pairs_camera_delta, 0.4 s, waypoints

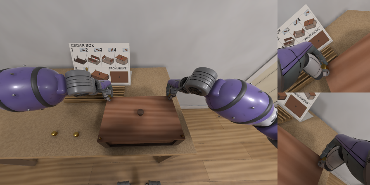R 167 18 505, 0 66 75, -12 -75 65, 10, tips 18 34 124, 20 57 125, 3 61 125, -12 53 121. L -158 23 499, 0 66 75, -6 75 -66, 13, tips 16 -31 124, 22 -58 125, 3 -60 125, -13 -55 122. Base. Head 0 49. Camera 521, 0 -66 -75

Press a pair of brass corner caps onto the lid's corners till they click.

R: position x=+2 y=+0 z=+0 rotation rx=-0.1 ry=+0.2 rz=+0.1 grip=+6 thumb thumb_x=+0 thumb_y=-4 thumb_z=+0 index index_x=-1 index_y=+3 index_z=+0 middle middle_x=+0 middle_y=+3 middle_z=-1 ring ring_x=+0 ring_y=+3 ring_z=+0 | L: position x=+0 y=+0 z=+0 grip=+6 thumb thumb_x=+0 thumb_y=+3 thumb_z=-1 index index_x=+0 index_y=-3 index_z=+0 middle middle_x=+0 middle_y=-4 middle_z=+0 ring ring_x=+0 ring_y=-3 ring_z=+0 | base forward=+0 left=+0 turn_left=+0.0 | head pan=+0.1 tilt=+0.0
